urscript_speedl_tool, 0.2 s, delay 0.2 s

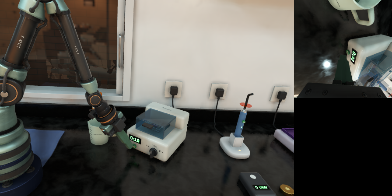R -34 434 617, 48 85 21, 51 -46 72, 0. Camera 1366, 3 37 93, 100 -7 0

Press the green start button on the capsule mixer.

speedl(in_tool([0.012, 0.003, 0.059, -0.01, 0.02, -0.04]), a=5)
rq_move(255)
